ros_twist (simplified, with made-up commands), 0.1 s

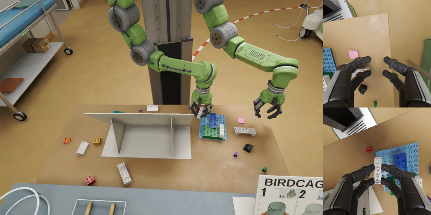R 314 81 63, 0 -1 -100, 51 86 -1, 9, tips 19 -10 146, 18 15 145, -18 13 145, -18 -12 145. L 400 366 85, 0 0 -100, 38 93 0, 28, tips 18 22 147, 18 -22 147, -18 -22 147, -18 22 146. Base. Camera 931 -157 802, -68 5 -73, 15 99 -7

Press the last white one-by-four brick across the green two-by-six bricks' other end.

right_twist: {linear: {x: 0.219, y: -0.004, z: 0.015}, angular: {x: -0.03, y: -0.03, z: 0.61}}
right_gripper: {position: 0.000}
right_thumb: {thumb_x: 0.000, thumb_y: 0.000, thumb_z: 0.000}
right_index: {index_x: 0.000, index_y: 0.000, index_z: 0.000}
right_middle: {middle_x: 0.000, middle_y: 0.000, middle_z: 0.000}
right_ring: {ring_x: 0.000, ring_y: 0.000, ring_z: 0.000}
left_twist: {linear: {x: 0.000, y: 0.000, z: 0.000}, angular: {x: 0.00, y: 0.00, z: 0.00}}
left_gripper: {position: 0.029}
left_thumb: {thumb_x: 0.000, thumb_y: 0.000, thumb_z: 0.000}
left_index: {index_x: 0.000, index_y: 0.000, index_z: 0.000}
left_middle: {middle_x: 0.000, middle_y: 0.000, middle_z: 0.000}
left_ring: {ring_x: 0.000, ring_y: 0.000, ring_z: 0.000}
cmd_vel: {linear: {x: 0.000, y: 0.000}, angular: {z: 0.00}}
